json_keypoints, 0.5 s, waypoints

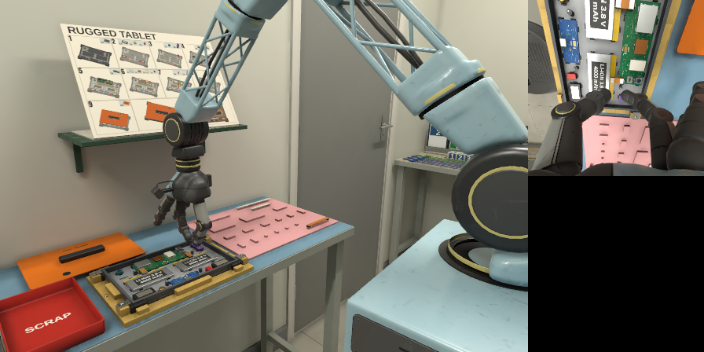R 713 67 76, 0 0 -100, 100 -4 0, 16, tips 0 -20 176, 30 124 158, 0 19 178, -30 125 157. Base. Camera -9 570 461, 66 -71 -25, -73 -68 0
{"arm": {"points": [713.1, 67.5, 196.5, 695.4, 68.2, 76.4, 731.3, 66.6, 76.5], "thumb": [0.0, -20.4, 175.6], "index": [30.3, 123.6, 157.9], "middle": [0.0, 18.9, 177.9], "ring": [-30.3, 125.0, 156.8]}, "base": [0.0, 0.0, 0.000]}

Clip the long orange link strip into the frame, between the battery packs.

{"arm": {"points": [688.1, -34.0, 207.1, 649.9, -44.9, 87.0, 726.5, -23.2, 87.1], "thumb": [0.0, -43.8, 175.7], "index": [30.3, 125.0, 156.6], "middle": [0.0, 41.7, 177.9], "ring": [-30.3, 125.0, 157.0]}}
